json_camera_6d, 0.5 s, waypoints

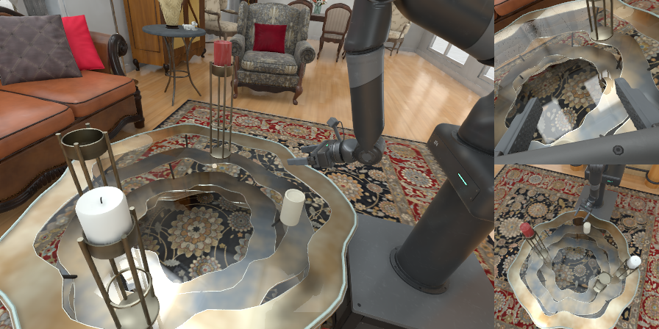R 171 -31 855, -76 5 65, 57 -43 70, 92. Camera 1109, 8 -82 -57
{"arm": {"position": [0.171, -0.031, 0.855], "rotation": [-0.316, -0.903, -0.291, 0.573, -0.426, 0.700], "gripper": 0.092}}

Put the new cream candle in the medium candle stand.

{"arm": {"position": [0.243, 0.128, 0.823], "rotation": [-0.218, -0.889, -0.402, 0.505, -0.455, 0.733], "gripper": 0.092}}
